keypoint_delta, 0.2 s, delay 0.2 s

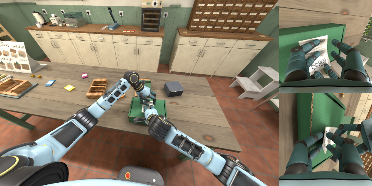R 51 491 297, -10 68 73, -10 -73 67, 6, tips 19 -13 130, 19 9 131, -19 10 130, -19 -13 131. L 76 491 374, 54 84 -9, 83 -55 -13, 28, tips 19 23 131, 19 -22 131, -19 -22 131, -19 23 131. Base. Camera 596, 0 74 68, 100 0 0

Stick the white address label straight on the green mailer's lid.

R519497477470509482457492495t500496501i500508501m500507501r500496501 L500505501511493497489508501t500500500i500487502m500487502r500500500 B500500500
